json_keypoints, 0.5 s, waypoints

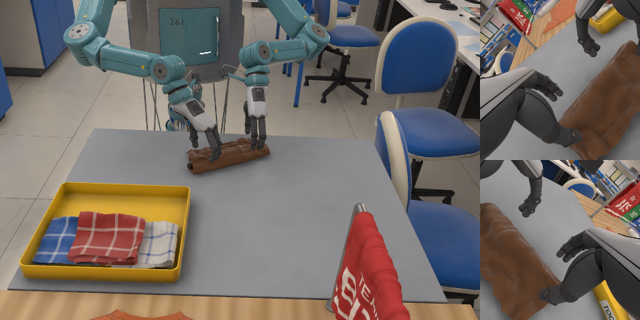R 625 -34 57, -1 8 -100, 88 48 3, 64, tips 15 7 125, 21 86 126, 4 87 125. L 588 101 59, 3 -6 -100, -100 1 -3, 69, tips 15 -5 124, 21 -89 125, 4 -89 125. Base. Camera 1578 -201 685, -80 22 -56, 23 97 5
{"right": {"points": [625.4, -43.3, 176.9, 587.9, -54.4, 55.9, 661.6, -13.9, 58.6], "thumb": [15.0, 7.4, 124.5], "index": [20.8, 86.2, 125.5], "middle": [3.6, 86.8, 125.1]}, "left": {"points": [585.0, 107.9, 178.3, 543.4, 101.7, 57.4, 632.7, 100.7, 59.7], "thumb": [15.3, -4.5, 124.3], "index": [20.9, -88.8, 125.3], "middle": [3.9, -89.1, 125.4]}, "base": [0.0, 0.0, 0.000]}

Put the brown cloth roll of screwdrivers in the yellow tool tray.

{"right": {"points": [629.5, -42.7, 134.7, 591.9, -53.8, 13.7, 665.7, -13.3, 16.4], "thumb": [15.3, 8.1, 124.7], "index": [20.7, 86.2, 125.5], "middle": [3.6, 86.9, 125.0]}, "left": {"points": [589.1, 108.4, 135.4, 547.5, 102.1, 14.4, 636.7, 101.1, 16.8], "thumb": [15.0, -4.6, 123.9], "index": [20.8, -88.9, 125.2]}, "base": [0.1, 0.1, 0.000]}
